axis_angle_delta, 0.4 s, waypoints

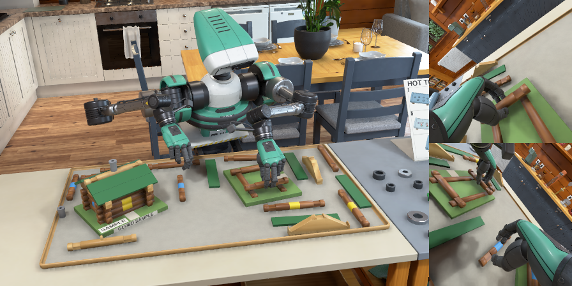R 480 -302 907, 0 -1 -100, 98 20 -1, 32, tips 15 23 125, 23 70 126, 6 70 125, -10 40 66, -22 39 60. L 670 -82 874, 1 0 -100, -100 9 -1, 15, tips 16 -31 124, 24 -61 125, 6 -61 125, -10 -43 56, -22 -42 51. Base. Camera 1822 -694 1627, -85 32 -42, 37 93 -4

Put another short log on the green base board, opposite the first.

right position: 0.0 0.0 0.0; gripper: 3.2; thumb: 0.0 0.0 0.0; index: 0.0 0.0 0.0; middle: 0.0 0.1 0.0; ring: 0.0 0.0 -0.1; little: 0.0 0.0 0.0
left position: 0.0 0.1 -0.8; rotation: 0.49 0.66 -0.57 0.9; gripper: 0.0; thumb: 0.2 -1.7 -0.5; index: -0.2 0.8 -0.2; middle: 0.0 0.8 -0.3; ring: 0.0 0.0 0.0; little: 0.1 0.1 0.1
base: 0.0 0.0 0.0
